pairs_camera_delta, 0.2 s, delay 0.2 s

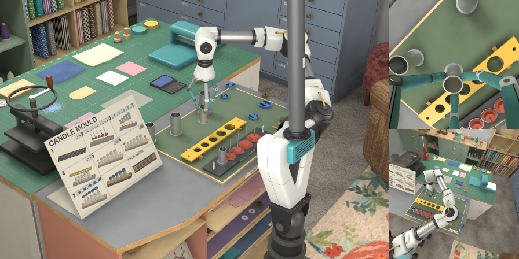R 37 -87 2456, -1 83 55, 93 21 -30, 28, tips 0 -22 198, 17 9 199, -17 11 199. Base. Camera 2275, 1 -83 -55

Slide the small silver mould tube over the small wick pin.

position x=+53 y=+21 z=-99 rotation rx=-0.7 ry=+4.2 rz=+2.2 grip=-15 thumb thumb_x=+0 thumb_y=+11 thumb_z=-3 index index_x=-16 index_y=-8 index_z=-6 middle middle_x=+15 middle_y=-10 middle_z=-6 | base forward=+0 left=+0 turn_left=+0.0
